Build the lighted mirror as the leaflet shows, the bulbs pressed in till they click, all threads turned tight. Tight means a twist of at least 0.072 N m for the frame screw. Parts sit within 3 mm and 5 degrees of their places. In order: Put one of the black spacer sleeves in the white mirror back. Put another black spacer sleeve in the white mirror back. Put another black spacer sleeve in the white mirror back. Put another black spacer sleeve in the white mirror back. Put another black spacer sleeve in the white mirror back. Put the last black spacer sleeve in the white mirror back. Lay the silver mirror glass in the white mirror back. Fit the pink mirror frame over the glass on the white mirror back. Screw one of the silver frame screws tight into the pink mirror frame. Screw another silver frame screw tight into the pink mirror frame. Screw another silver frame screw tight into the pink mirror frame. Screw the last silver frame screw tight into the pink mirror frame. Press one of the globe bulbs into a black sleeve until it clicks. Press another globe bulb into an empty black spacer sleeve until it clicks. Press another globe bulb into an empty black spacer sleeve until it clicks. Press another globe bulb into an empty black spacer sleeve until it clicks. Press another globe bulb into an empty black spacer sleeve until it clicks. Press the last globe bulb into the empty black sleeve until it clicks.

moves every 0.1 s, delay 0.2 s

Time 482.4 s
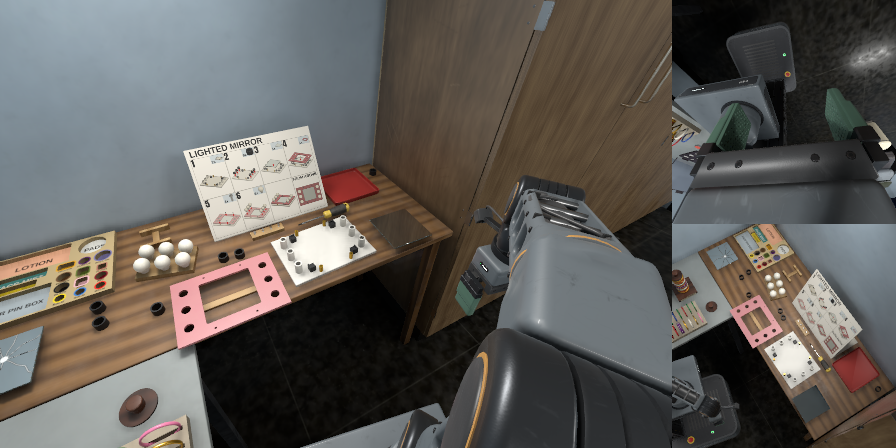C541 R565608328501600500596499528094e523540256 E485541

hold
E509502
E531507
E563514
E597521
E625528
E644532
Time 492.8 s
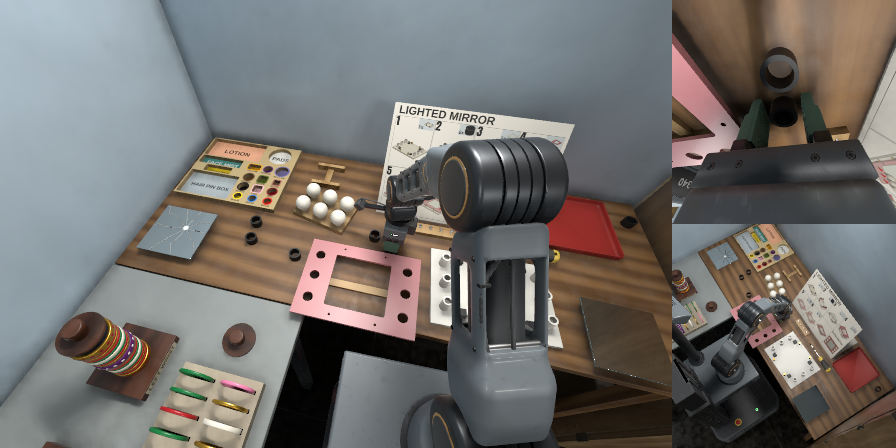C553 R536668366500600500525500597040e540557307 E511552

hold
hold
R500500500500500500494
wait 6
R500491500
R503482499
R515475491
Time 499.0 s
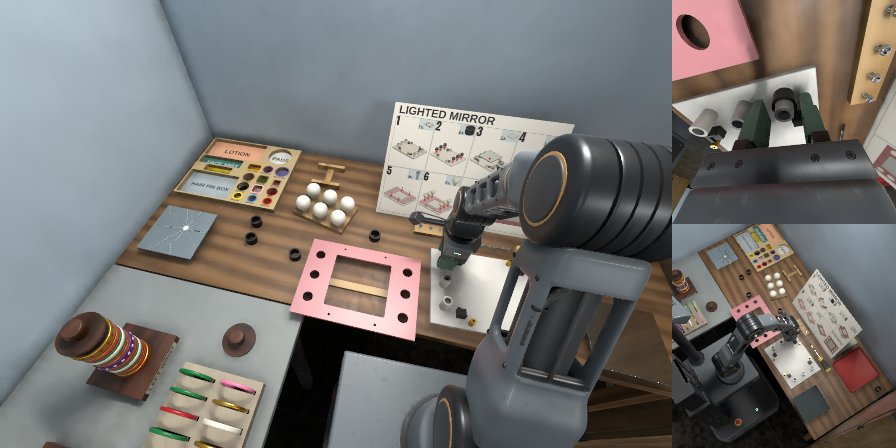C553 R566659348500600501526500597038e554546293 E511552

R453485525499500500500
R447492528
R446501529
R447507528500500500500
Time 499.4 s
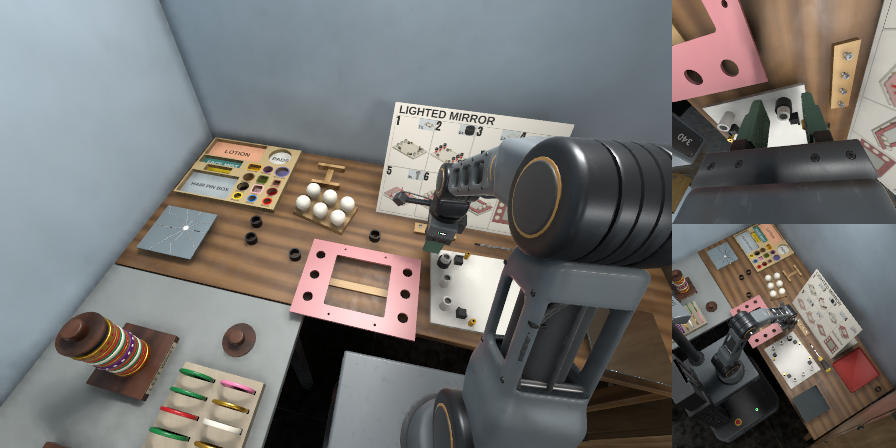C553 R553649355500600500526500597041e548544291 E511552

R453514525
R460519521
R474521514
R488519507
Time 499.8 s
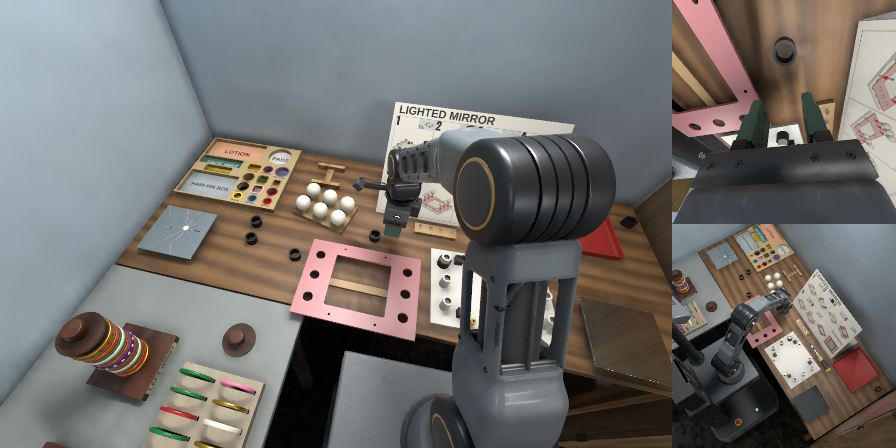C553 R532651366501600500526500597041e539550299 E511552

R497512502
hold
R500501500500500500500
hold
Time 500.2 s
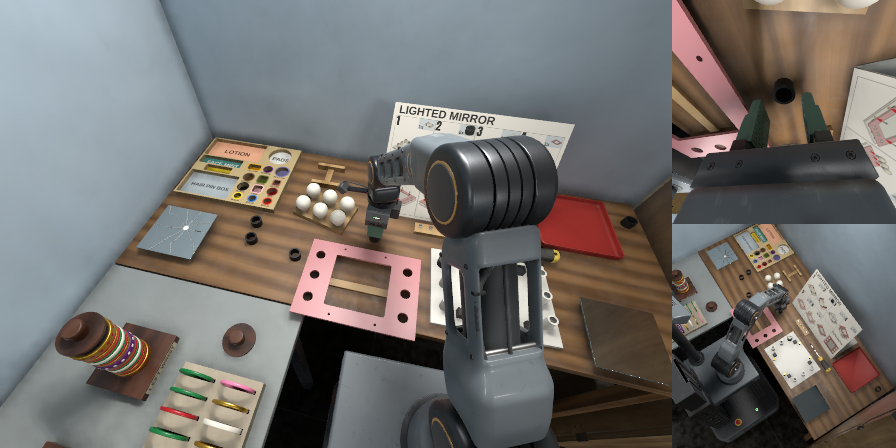C553 R524658370500600500526500596041e536555305 E511552

hold
R500505500
R500511500
R500517500
R500519500
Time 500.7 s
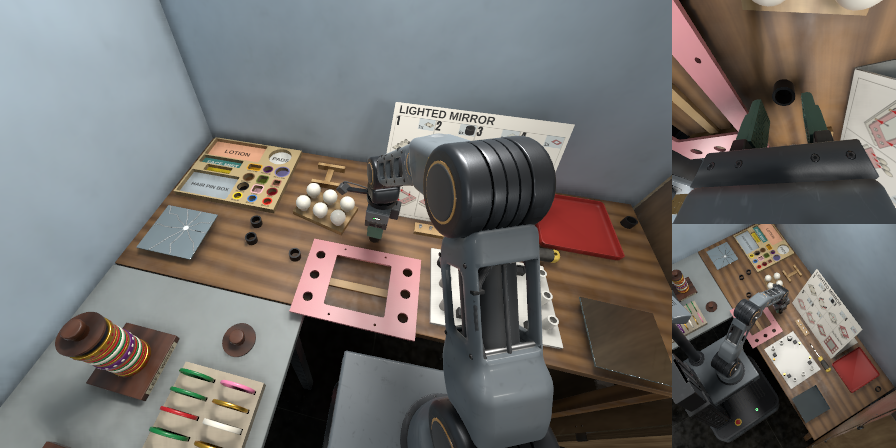C553 R524659370500600500526500596041e536556306 E511552

R500517500
R500513500
R500507500
hold
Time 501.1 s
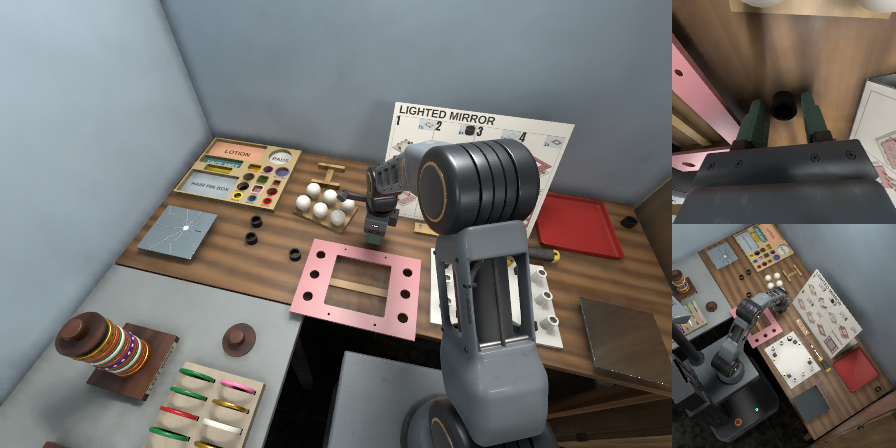C553 R524666370500600500526500597041e535559309 E511552

hold
R501499500500500500484
hold
R500500499
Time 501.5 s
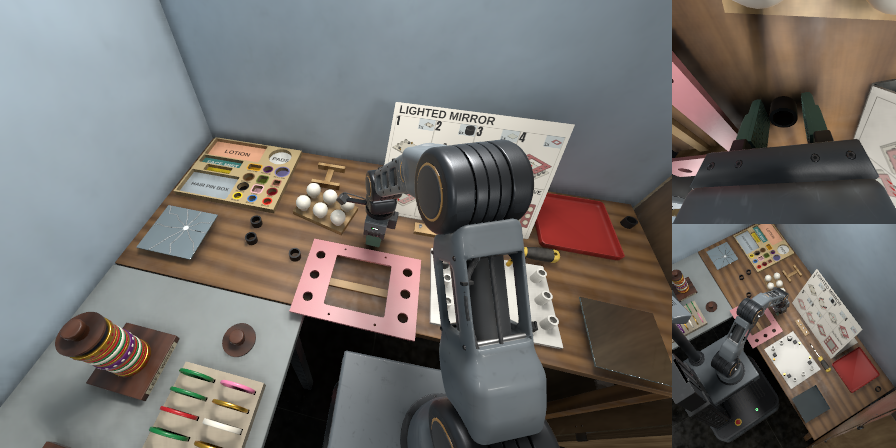C553 R524668370500600500526500597041e535560310 E511552

hold
R500500500
hold
hold
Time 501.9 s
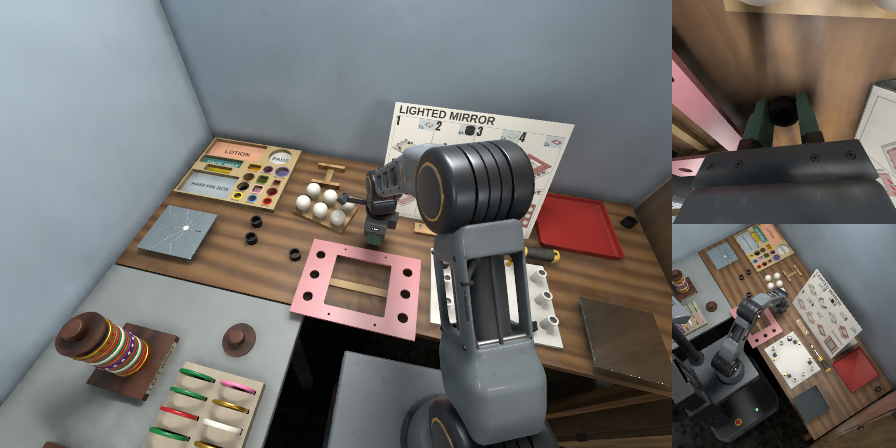C553 R524668370500600500526500597030e535560310 E511552

R500500500500500500494
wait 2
R500492500
R501484498
R509479491
R519479483
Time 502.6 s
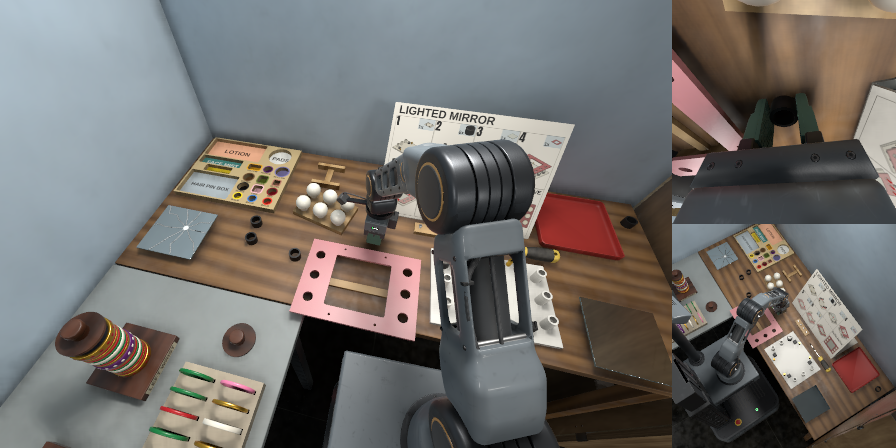C553 R524667370500600500526500597030e535560309 E511552

R531482472
R538486464
R542488460500500500500
R542488461
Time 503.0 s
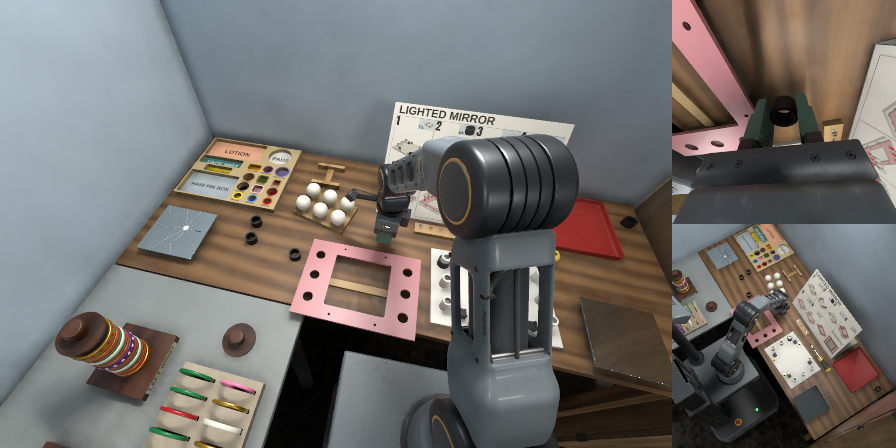C553 R532659363500600500526500597030e539552301 E511552

R543489460
R543489460
R539490464
R532493470
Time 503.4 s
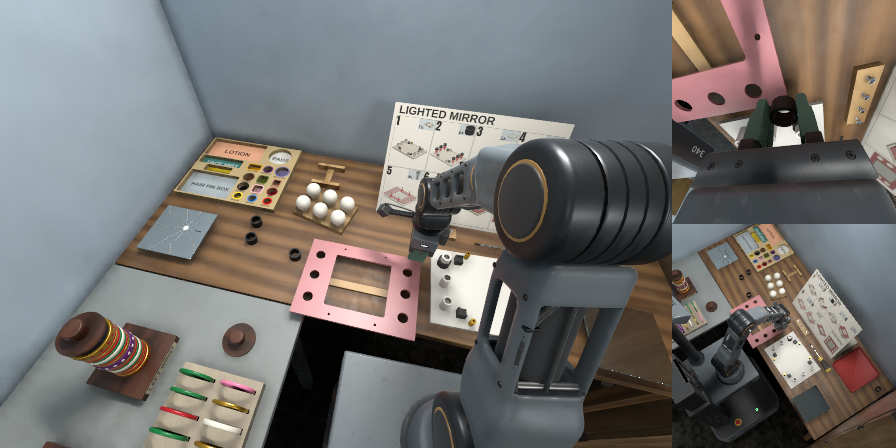C553 R549654347500600501526499597030e547543288 E511552

R521503481
R511511490
R504510497
hold
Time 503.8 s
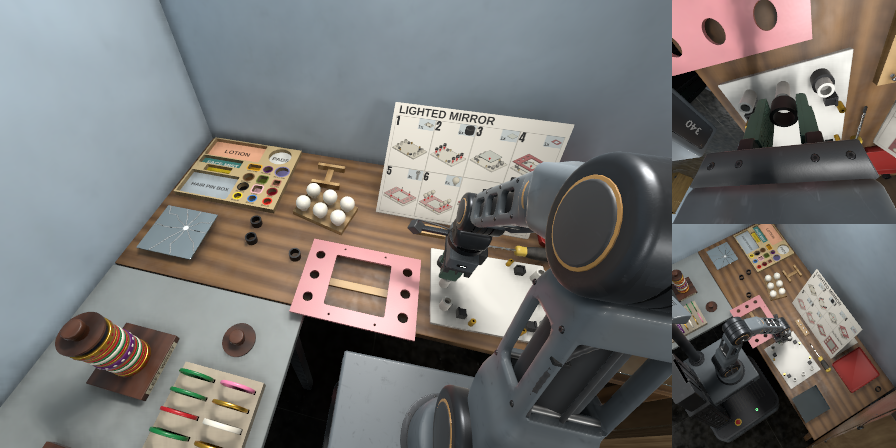C553 R563652335500600500526500597030e551539279 E511552

hold
hold
hold
hold
R500501501
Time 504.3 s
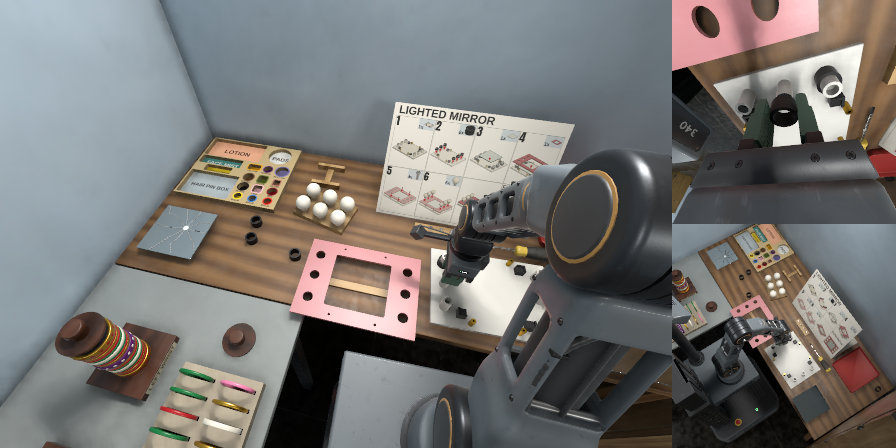C553 R564654334500600500526500597030e551540280 E511552

R499504501
R499505501
R500505500
R500504500
R500503500
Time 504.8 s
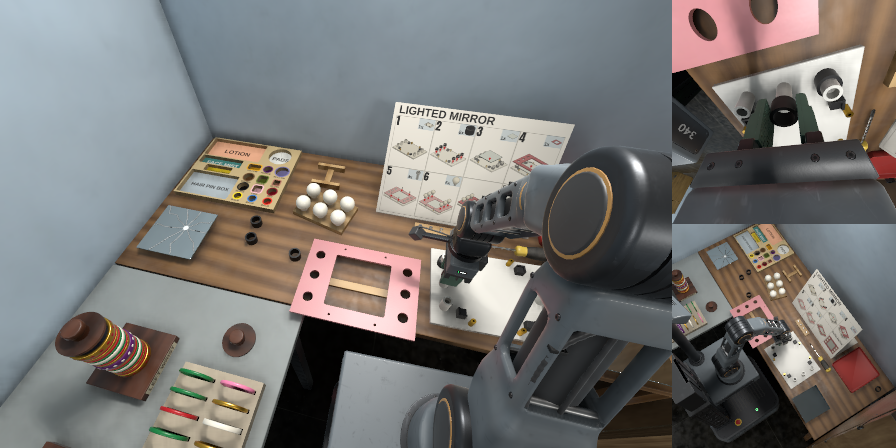C553 R564656334500600500526500597030e552540282 E511552

R500503500
R500504500
R500505500
R500505500
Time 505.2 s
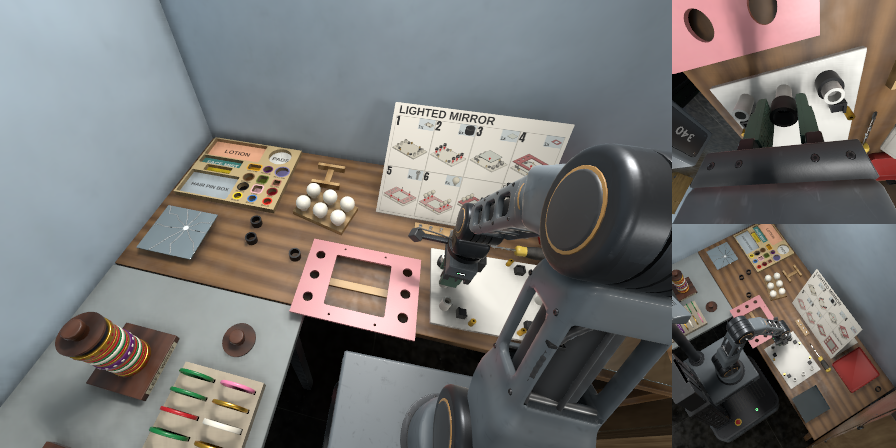C553 R564657334500600500526500597030e552541283 E511552

R500506500
R500506500
R500505500
R500500500
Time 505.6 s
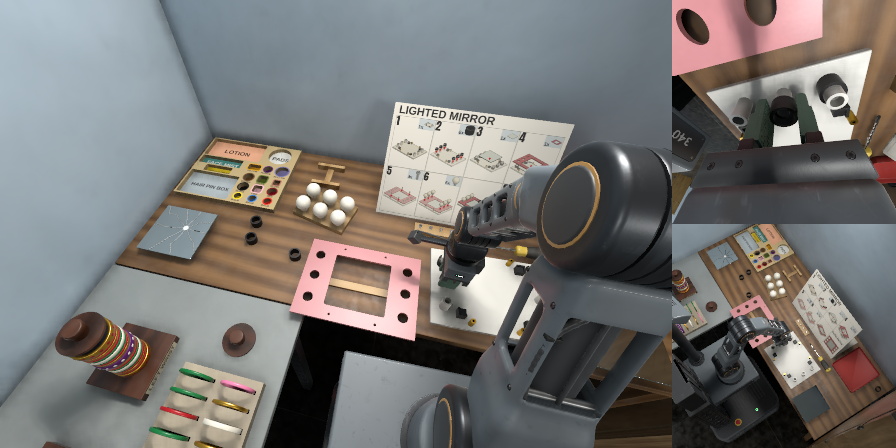C553 R564660334500600500526500597030e552542285 E511552

hold
hold
hold
hold
hold
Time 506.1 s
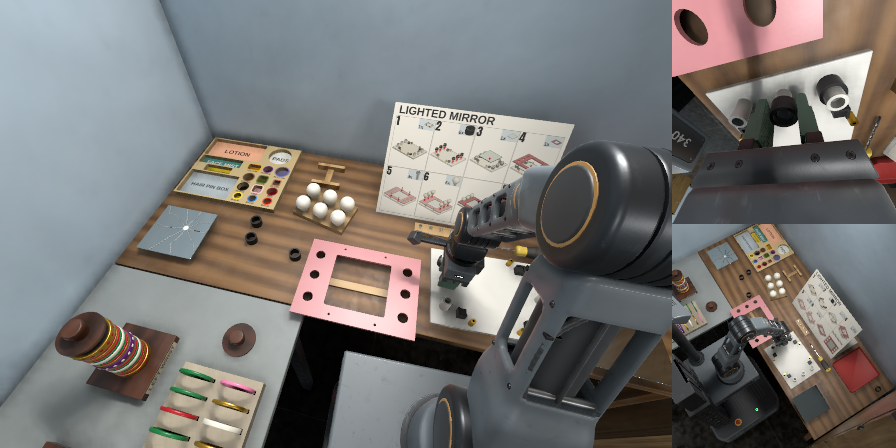C553 R564660334500600500526500597030e552542285 E511552

hold
R501502499
R501504499
R501506499
R501500500
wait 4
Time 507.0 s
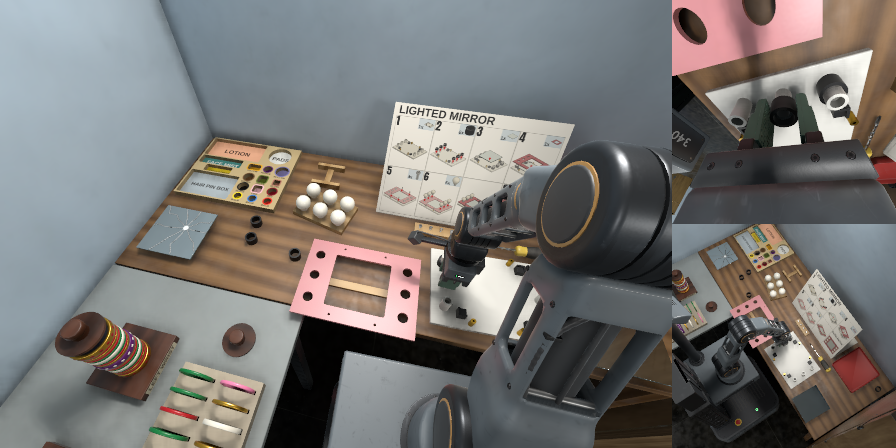C553 R564660334500600500526500597030e552542285 E511552

hold
R500500499
R500502499
R500505499
R500506499
R500506500
R500505500
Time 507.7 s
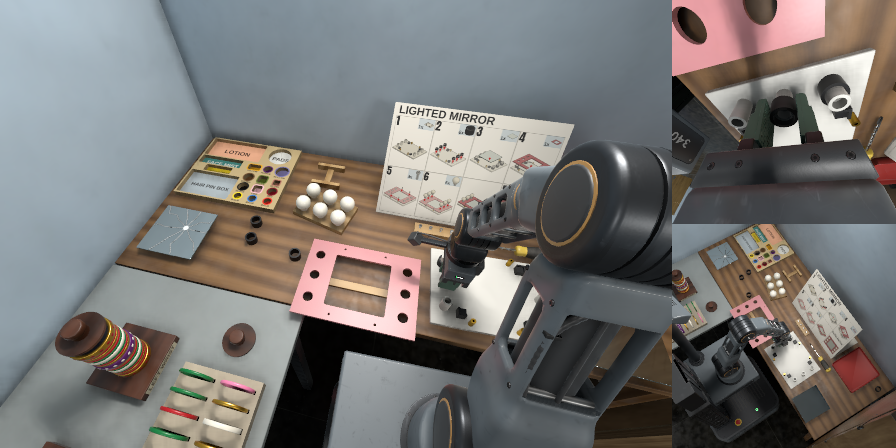C553 R564661334500600500526500597030e553542286 E511552

R500505500
R500505500
R500506500
R500506500
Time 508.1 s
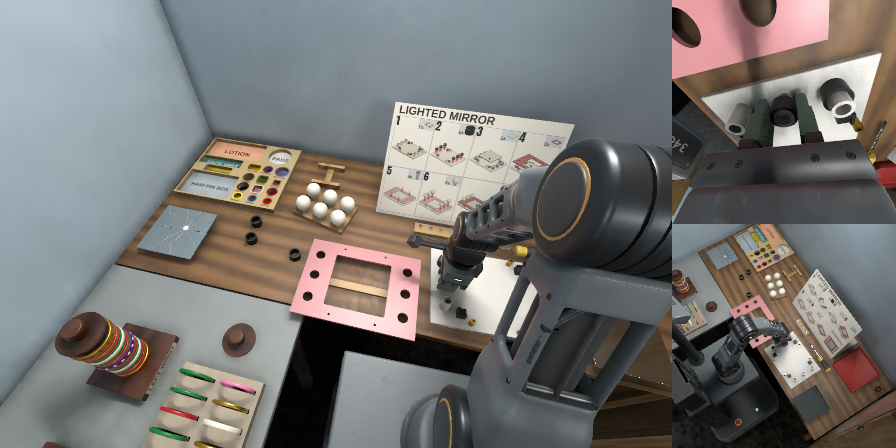C553 R564663334500600500526500597030e553543288 E511552

R500504500
hold
hold
hold
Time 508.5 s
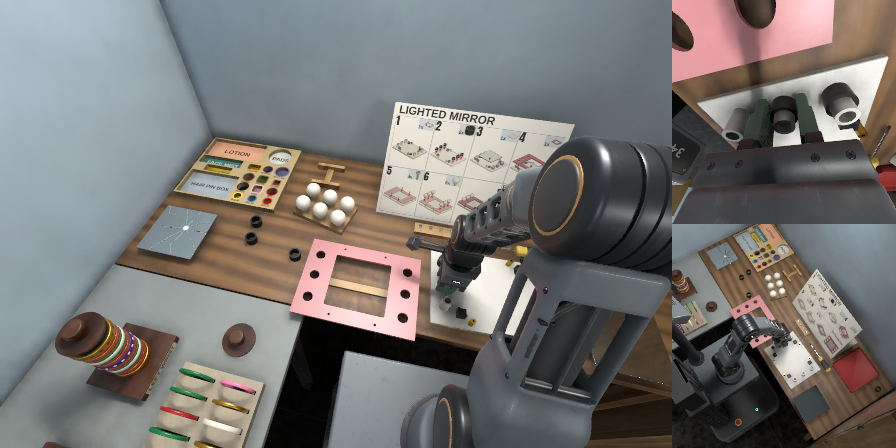C553 R564665334500600500526500597030e553544289 E511552

hold
hold
hold
R499500500
hold
hold
R500500499500500500510
R500500499500500500509
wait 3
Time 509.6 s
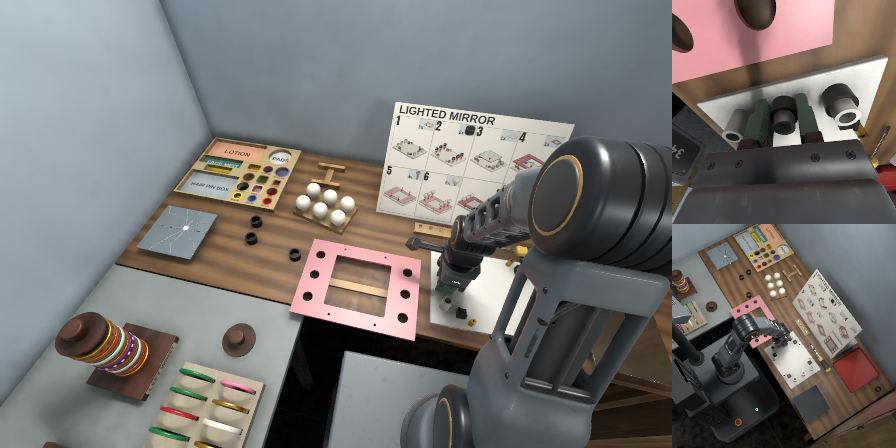C553 R564665334500600500526500597030e553544289 E511552

hold
hold
R500493500
R500484500
R498474501500500500503
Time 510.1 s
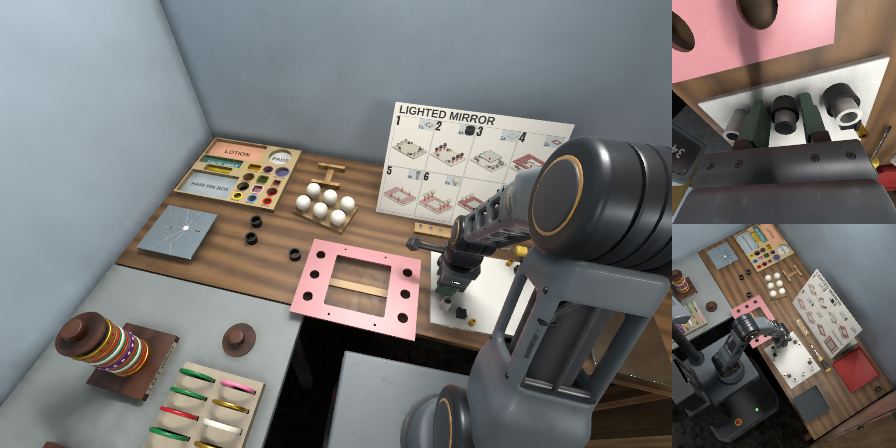C553 R564665334500600500526500597039e553544289 E511552

R494469502
R477471506
R458477509
R443485513
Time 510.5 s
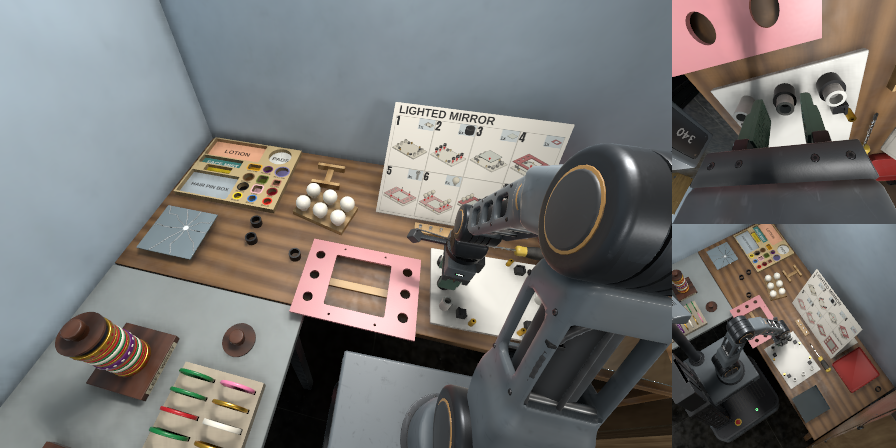C553 R562656334500600500526500597039e551540282 E511552

R438492514
R436498515
R434500515
R434501515
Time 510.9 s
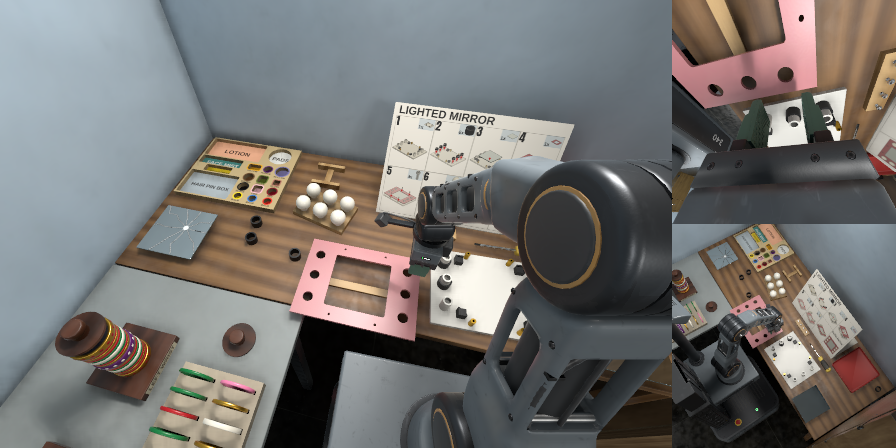C553 R542649339501600500526499597042e544539279 E511552

R435501515
R434501515
R434501515
R435503515
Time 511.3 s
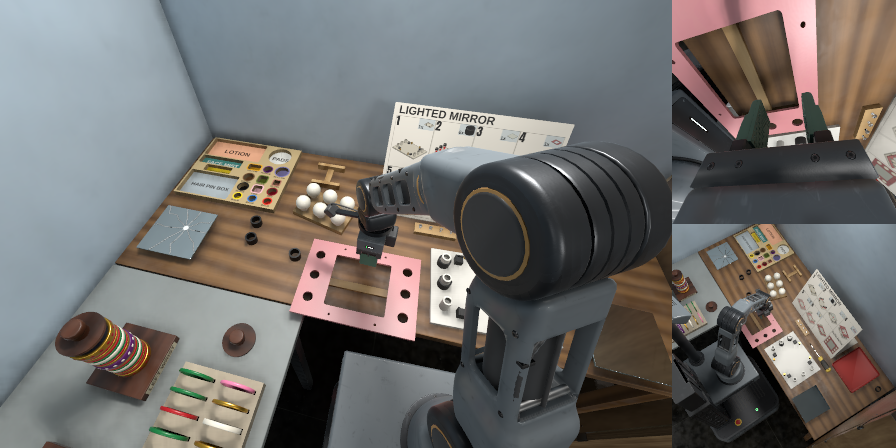C553 R515648344501600500526500597042e534542285 E511552

R435506515
R439511514
R447517512
R464521508
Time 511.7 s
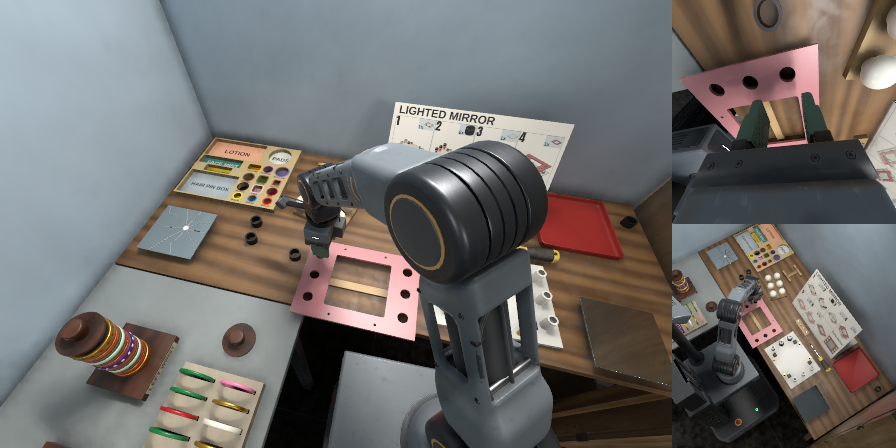C553 R487649350500600500526500597042e522549292 E511552

R481522505
R493515502
hold
R500501500
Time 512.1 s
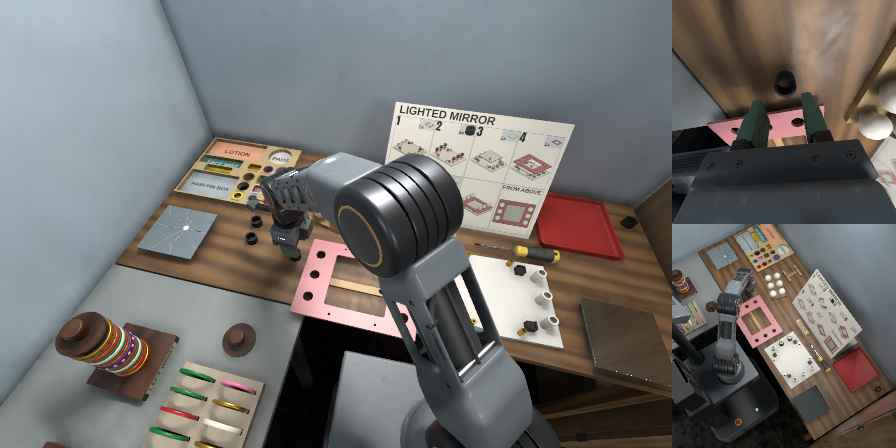C553 R472656354500600500526500597042e512558298 E511552

hold
hold
R500505501
R500510502
R500516503
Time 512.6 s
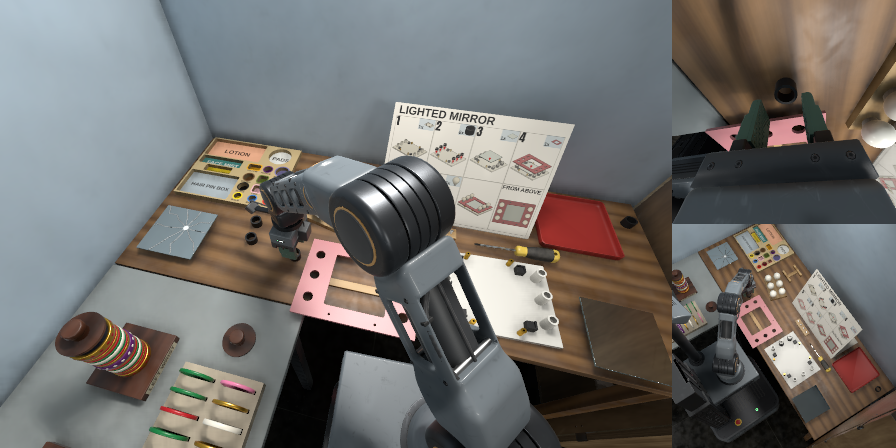C553 R471658354500600500526500597042e512559298 E511552

R500519502
R500519501
R500515501
R500509500
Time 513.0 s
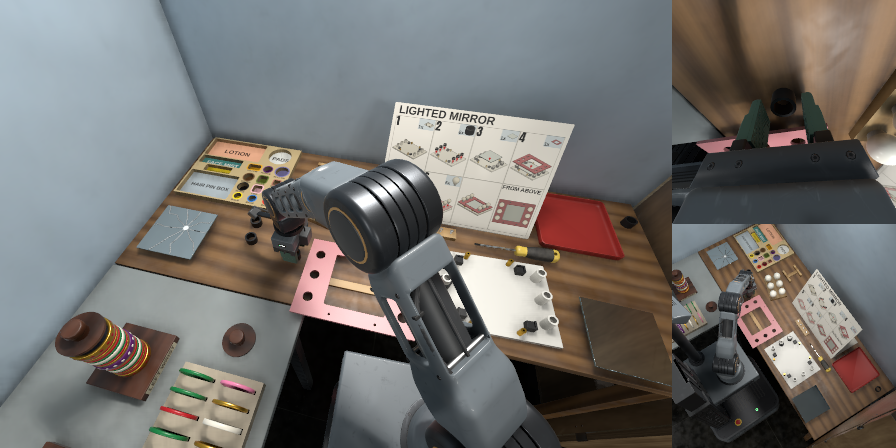C553 R471665355500600500526500597042e510562301 E511552

hold
hold
R500499500500500500484
hold
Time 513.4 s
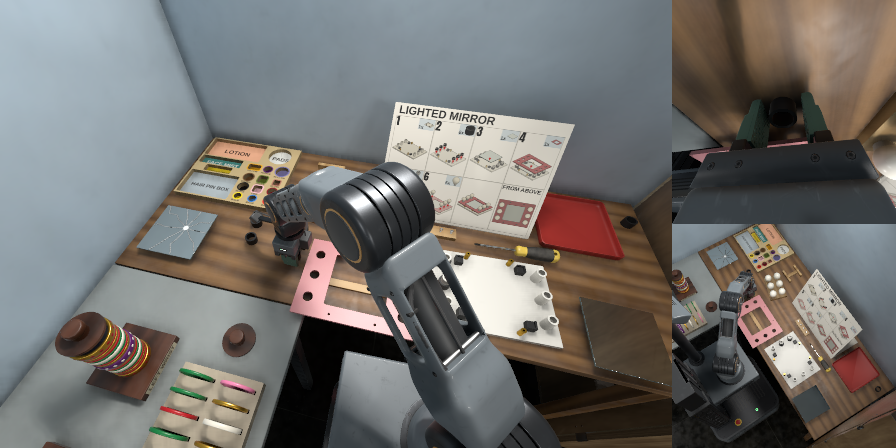C553 R471668355500600500526500597042e509564302 E511552

hold
hold
hold
hold
hold
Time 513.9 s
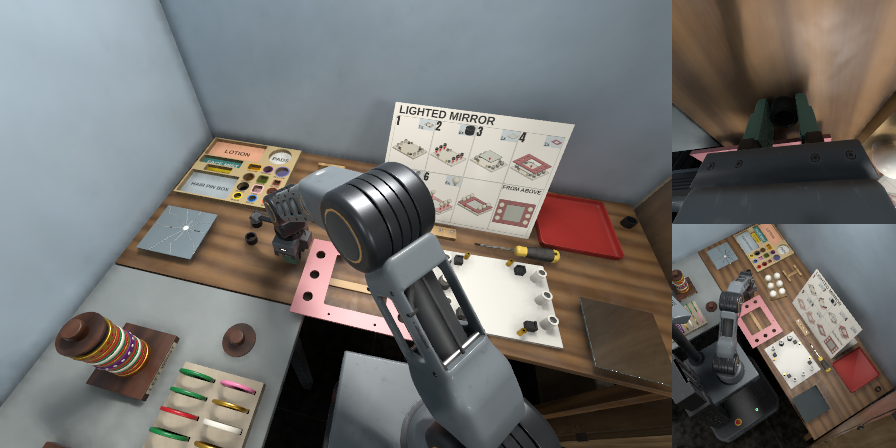C553 R471668355500600500526500597030e509564302 E511552

R500500500500500500495
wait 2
R500491500
R502482500
R512471498
R524465497
R538462496
